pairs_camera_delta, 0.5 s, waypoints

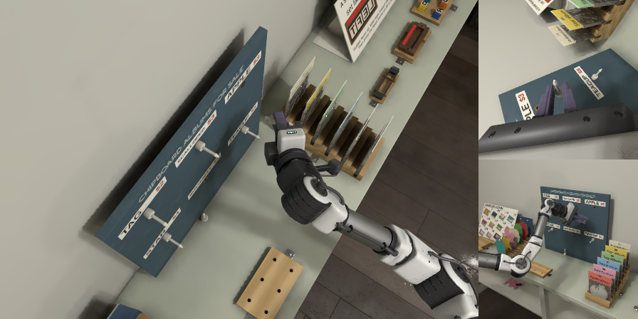R 82 -78 916, -14 -66 74, 3 74 67, 16. Base. Camera 1162, 0 -37 -93

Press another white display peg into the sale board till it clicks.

position x=-27 y=-45 z=-35 rotation rx=-4.7 ry=-9.2 rz=+17.5 grip=-16 | base forward=+0 left=+0 turn_left=+0.0
